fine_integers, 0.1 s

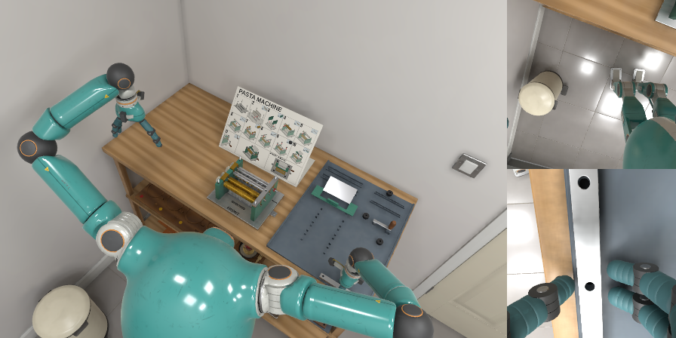R 232 -453 26, 1 0 -100, 96 -28 1, 25, tips 0 -22 145, 12 20 146, -12 20 146. L 331 330 408, 0 0 -100, 0 -100 0, 126, tips 0 75 145, 12 -74 147, -12 -74 147. Base. Camera -330 -218 1249, 61 14 -78, 30 -95 6
23209,-45259,2593,25046,18837,127,2468,0,-2163,14516,1152,1999,14612,-1152,2032,14607,33055,33009,40770,31414,23,-42,12610,0,7514,14545,1151,-7406,14654,-1152,-7407,14654,0,0,0

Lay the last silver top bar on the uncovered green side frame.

23110,-45236,2386,25081,18874,81,1699,0,-1818,14566,1152,1604,14706,-1151,1638,14701,33061,32987,40776,31417,22,-39,12610,0,7515,14544,1151,-7407,14654,-1152,-7407,14654,-2,6,2
